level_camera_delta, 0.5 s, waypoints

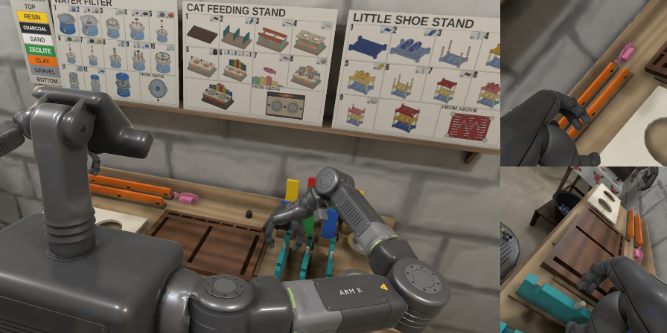R 108 622 741, 0 100 0, -96 0 27, 47, tips 15 15 124, 24 76 126, 6 79 125, -10 40 66, -21 39 60. L -484 552 957, 0 100 0, -54 1 -84, 40, tips 15 -19 124, 24 -75 125, 6 -74 125, -10 -41 66, -22 -39 59. Base. Camera 1510, 2 47 88, 100 -3 0

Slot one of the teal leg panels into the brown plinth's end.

R500500500500500500484t500508500i500492500m500491500r500500501l501500500 L500500500t500500500i500500500m500500500r500500500l500500500 B500500500
